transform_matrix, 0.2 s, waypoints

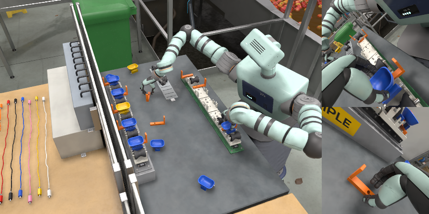R 493 -467 875, 0 0 -100, 71 -70 0, 26, tips 13 20 105, 18 59 105, 3 59 106. L 383 27 943, -10 3 -99, 33 94 0, 38, tips 14 -14 104, 18 -65 105, 3 -65 105. Base. Camera 1178 563 1904, -44 -59 -68, -79 61 -2
right matrix: 0.703 0.711 -0.004 0.493 0.711 -0.703 0.003 -0.467 -0.001 -0.005 -1.000 0.875; gripper: 0.026; thumb: 0.013 0.020 0.105; index: 0.018 0.059 0.105; middle: 0.003 0.059 0.106
left matrix: -0.938 0.331 -0.099 0.383 0.330 0.944 0.031 0.027 0.103 -0.004 -0.995 0.943; gripper: 0.038; thumb: 0.014 -0.014 0.104; index: 0.018 -0.065 0.105; middle: 0.003 -0.065 0.105
base: 0.000 0.000 0.000

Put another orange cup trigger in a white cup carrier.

right matrix: 0.710 0.705 -0.002 0.492 0.705 -0.710 0.005 -0.467 0.002 -0.005 -1.000 0.863; thumb: 0.012 0.020 0.104
left matrix: -0.944 0.331 -0.002 0.376 0.331 0.944 0.002 0.029 0.002 0.001 -1.000 0.936; gripper: 0.024; thumb: 0.014 -0.034 0.099; index: 0.018 -0.050 0.102; middle: 0.003 -0.057 0.103
